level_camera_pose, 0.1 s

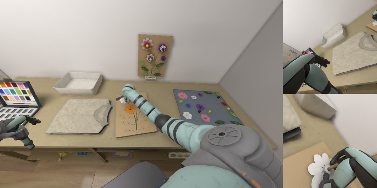R -108 586 527, -1 100 1, -35 -1 94, 15, tips 14 20 90, 14 59 91, 6 37 62. L -367 354 141, 0 100 0, 50 0 -87, 81, tips 13 10 103, 18 -89 104, 3 -90 105. Base. Head -30 40. Camera 607, 3 70 71, 100 -5 0
R473646382499600501465499594015t500500500i500500500m500500500 L408588285500600500550500413081t500500500i500500500m500500500 B500500500 E500500

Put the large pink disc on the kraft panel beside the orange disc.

R473644382499600501465499594014
